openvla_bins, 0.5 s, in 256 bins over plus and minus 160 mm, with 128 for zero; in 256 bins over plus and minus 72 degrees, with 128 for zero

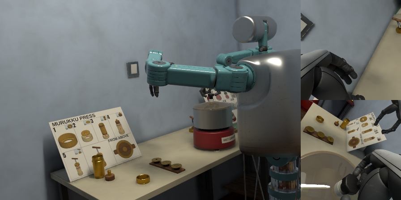R 334 -15 1692, 10 98 14, -97 13 -20, 27, tips 16 18 107, 16 76 108, 6 44 73. L 27 -32 1627, 9 99 14, 28 10 -96, 34, tips 15 -22 125, 24 -72 125, 6 -71 126. Base. Camera 528, -10 -99 -14

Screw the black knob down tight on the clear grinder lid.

126 129 126 119 32 115 55 129 132 128 129 124 128 128 128 129 128 128 128 128 128 128 91 128 128 128 128 128 128 128 128 128 128 128 128
